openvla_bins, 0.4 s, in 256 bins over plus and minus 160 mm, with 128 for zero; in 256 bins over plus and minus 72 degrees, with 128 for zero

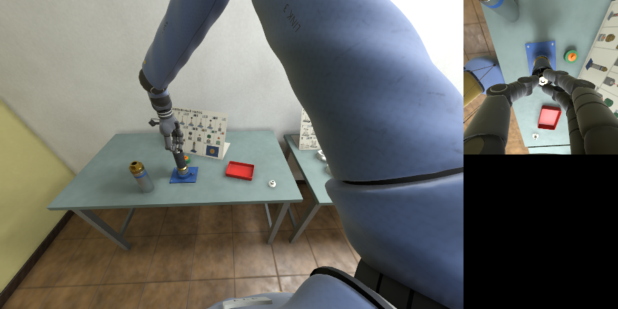R -284 -33 785, 1 75 66, 12 -66 74, 5, tips 0 -14 177, 15 13 178, -15 13 178. Base. Head -16 41. Camera 706, 0 -75 -66

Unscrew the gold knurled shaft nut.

128 128 128 128 130 130 14 128 120 131 128 134 130 128 133 129 128 128 128 128 128
